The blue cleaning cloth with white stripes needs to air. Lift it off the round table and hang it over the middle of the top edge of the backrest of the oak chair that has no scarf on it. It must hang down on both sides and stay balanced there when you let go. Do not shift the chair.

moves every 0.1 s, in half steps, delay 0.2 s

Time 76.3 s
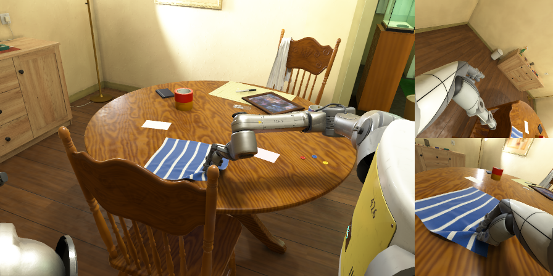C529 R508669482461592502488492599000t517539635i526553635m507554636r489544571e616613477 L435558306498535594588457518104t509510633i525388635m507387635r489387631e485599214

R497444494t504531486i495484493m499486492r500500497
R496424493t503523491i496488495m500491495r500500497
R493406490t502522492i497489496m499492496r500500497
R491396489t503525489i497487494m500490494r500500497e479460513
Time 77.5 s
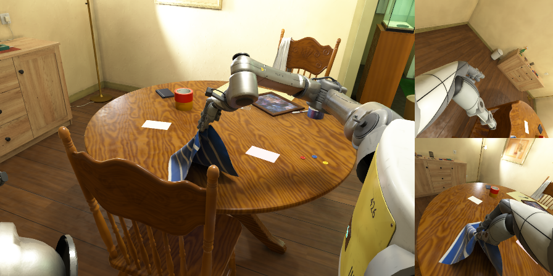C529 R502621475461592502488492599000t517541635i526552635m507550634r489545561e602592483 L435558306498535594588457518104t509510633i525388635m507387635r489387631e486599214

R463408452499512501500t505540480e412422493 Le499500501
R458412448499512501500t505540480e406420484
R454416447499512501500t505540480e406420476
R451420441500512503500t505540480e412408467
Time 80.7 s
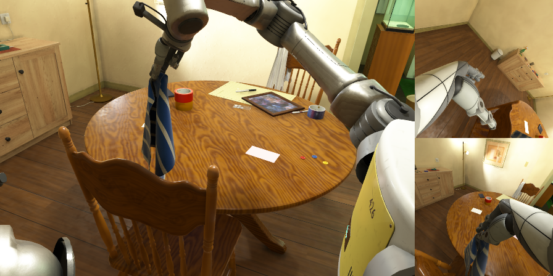C529 R471566440460591512514493599000t517540635i526552635m506551634r489547560e552535463 L435558306498534594588457518104t509510633i525388635m507387635r489387631e486599214

Rt502522492
Rt502521492
Rt502521492
Rt502521492
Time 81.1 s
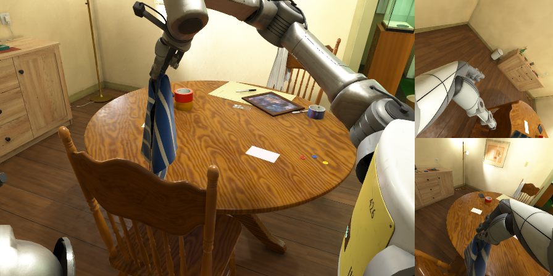C529 R471566440460591512514493599000t517541635i526552635m506551634r489547560e552535463 L435558306498534594588457518104t509510633i525388635m507387635r489387631e486599214

Rt502522492
Rt502522492
Rt502521492
Rt502521492
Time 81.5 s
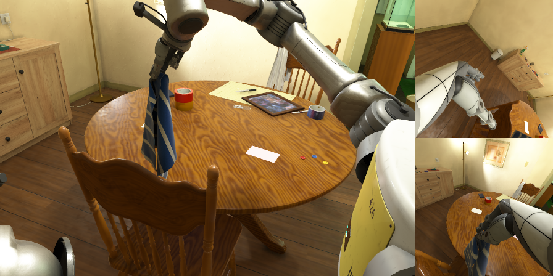C529 R471566440460591512514493599000t517540635i526552635m506551634r489547560e552535463 L435558306498534594588457518104t509510633i525388635m507387635r489387631e486599214

Rt502521492
Rt502522492
Rt502522492
Rt502521492
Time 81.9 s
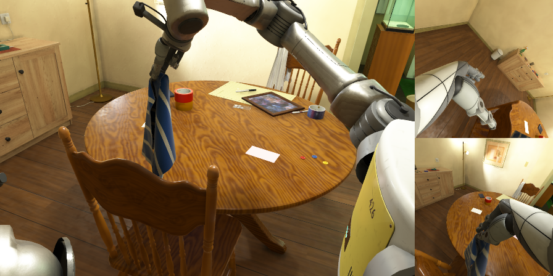C529 R471566440460591512514493599000t517540635i526552635m506551634r489547560e552535463 L435558306498534594588457518104t509510633i525388635m507387635r489387631e486599214

Rt502521492
Rt502521492
Rt502522492
Rt502522492
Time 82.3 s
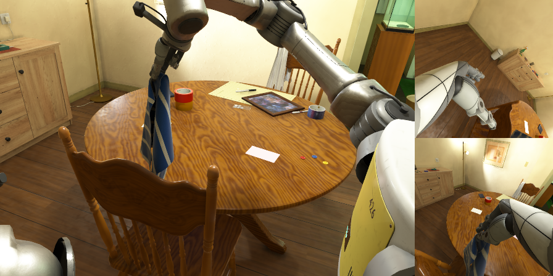C529 R471566440460591512514493599000t517540635i526552635m506551634r489547560e552535463 L435558306498534594588457518104t509510633i525388635m507387635r489387631e486599214

Rt502521492
Rt502521492
Rt502521492
Rt502522492
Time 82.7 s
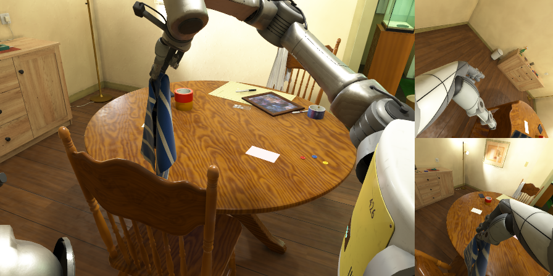C529 R471566440460591512514493599000t517540635i526552635m506551634r489547560e552535463 L435558306498534594588457518104t509510633i525388635m507387635r489387631e486599214

Rt502522492
R500498494t502521492
R494498477t502521492e481492485
R485498458t502521492e470482471
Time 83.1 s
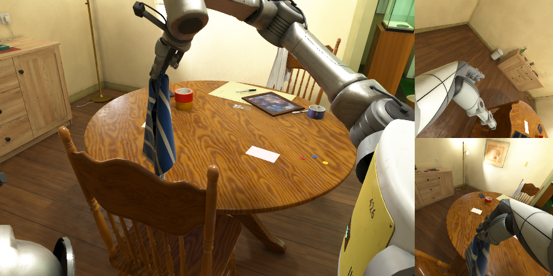C529 R471566440460591512514493599000t517541635i526552635m506551634r489547560e552535463 L435558306498534594588457518104t509510633i525388635m507387635r489387631e486599214

R478496437t502522492e457474455
R472496423t502522492e451464441
R469496417t503523492m499492496e455450428
R471498416t503527490i495489496m499490495e461446420
